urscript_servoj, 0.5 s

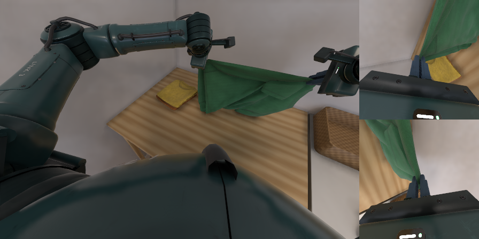R joints 116 69 -111 116 60 -61 -29, 546 -328 1041, 73 -6 -68, 68 -6 73, 7. L joints 94 24 -88 96 48 -75 -18, 609 46 1037, 75 -7 -65, -65 5 -76, 3. Torso joints 359. Base. Head 14 53. Camera 102 18 1279, 59 15 -79, 25 -97 0
servoj([2.0227, 1.2068, -1.9318, 2.0172, 1.0527, -1.0728, -0.5148]) # right
rq_move(239) # right
servoj([1.6414, 0.4266, -1.5373, 1.6783, 0.8384, -1.3015, -0.3096]) # left
rq_move(249) # left
set_torso([0.359])
set_base([0.000, 0.000, 0.0000])
set_head([0.2482, 0.9186])

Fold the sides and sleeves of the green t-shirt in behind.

servoj([1.9953, 1.2599, -1.9548, 2.1013, 1.0520, -1.0942, -0.4916]) # right
servoj([1.6261, 0.4608, -1.5696, 1.7843, 0.8762, -1.3426, -0.2474]) # left
rq_move(255) # left
set_torso([0.358])
set_base([0.000, 0.000, 0.0003])
